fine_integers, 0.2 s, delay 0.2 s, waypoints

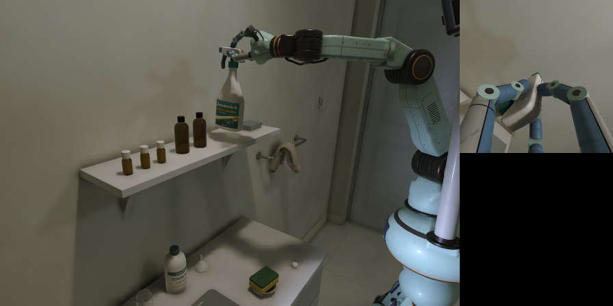R 589 408 820, 100 1 -4, 3 -86 51, 16, tips 0 -19 145, 8 5 142, -18 9 145. Camera -11 1194 809, 58 -75 -33, -79 -62 1
58862,40776,82040,19620,5419,18926,1638,0,-1857,14540,816,479,14171,-1832,928,14526

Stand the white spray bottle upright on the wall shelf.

61548,38355,80712,19661,5320,18819,115,-100,345,13267,-84,-21,13671,781,-1053,12525
